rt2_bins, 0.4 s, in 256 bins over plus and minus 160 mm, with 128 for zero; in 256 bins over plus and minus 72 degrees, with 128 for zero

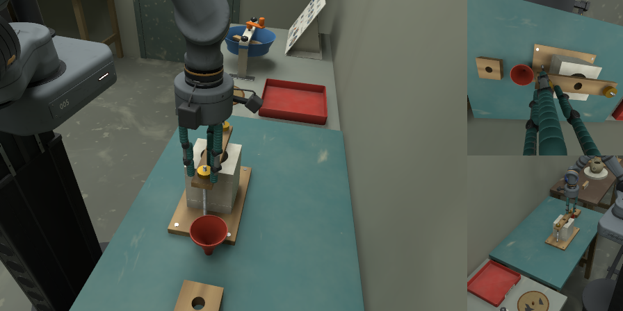R 438 3 185, 0 0 -100, -84 54 0, 42. Base. Camera 612 -463 628, -19 75 -63, 96 28 5

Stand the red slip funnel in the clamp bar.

0 132 119 154 128 128 161 91 128 128 128
